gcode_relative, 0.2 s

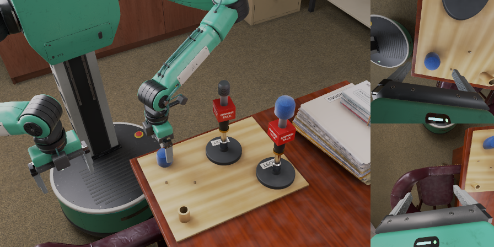R 651 -225 247, 0 0 -100, 0 100 0, 110. L 553 75 90, 0 0 -100, 100 -8 0, 110. Camera 1372 -248 1036, -64 32 -70, 50 86 -6

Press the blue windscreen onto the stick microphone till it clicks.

T2 G91 G1 X-0.7 Y0.2 Z-5.2
